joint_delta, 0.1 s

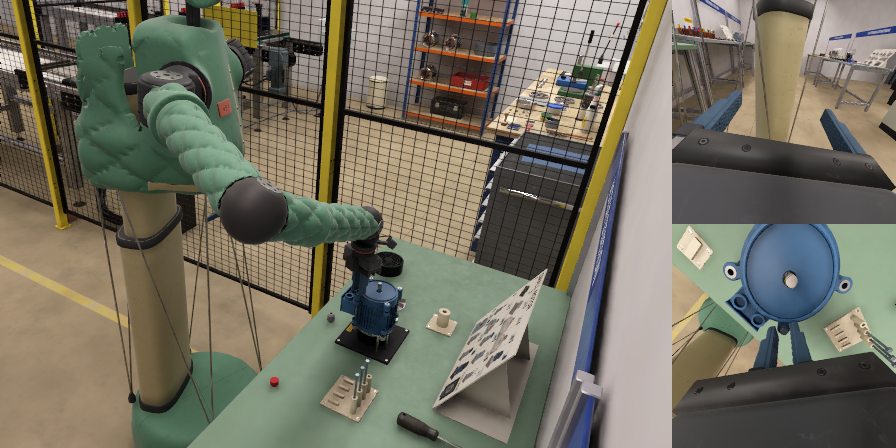R joints 85 54 -116 120 -109 66 -153, 599 -239 190, 0 0 -100, 70 -71 0, 18. L joints -53 50 -14 98 122 -89 29, -27 354 -4, -38 -92 4, -92 37 -11, 110. Torso joints 911. Base. Camera 656 -1449 1036, -10 88 -47, 99 15 7

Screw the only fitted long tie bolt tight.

R500500499500501500480482 B500500500
